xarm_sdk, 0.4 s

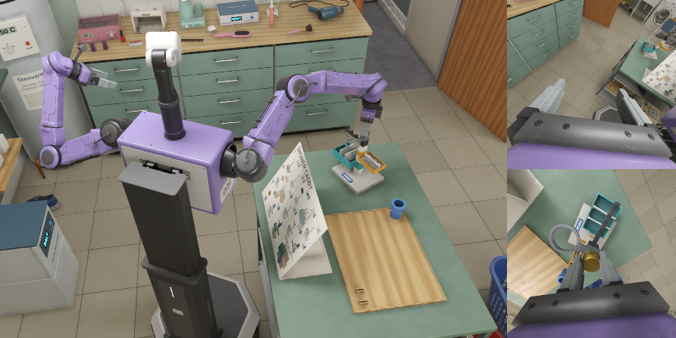R 545 -539 259, 0 0 -100, 100 1 0, 31. L 315 452 419, 61 -50 -62, -57 -82 10, 94. Base. Camera -881 -658 1419, 65 28 -70, 36 -93 -3
right.set_servo_cartesian([544.9, -539.5, 258.6, 179.8, -0.1, 90.7])
right.set_gripper_position(283)
left.set_servo_cartesian([315.5, 452.4, 418.8, 170.7, -51.4, -27.4])
left.set_gripper_position(850)
base.move(0.0, 0.0, 0.0)

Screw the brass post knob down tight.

right.set_servo_cartesian([545.8, -540.4, 258.5, 179.8, -0.1, 33.0])
right.set_gripper_position(228)
left.set_servo_cartesian([315.8, 452.2, 418.9, 170.7, -51.4, -27.4])
base.move(0.1, 0.0, 0.0)
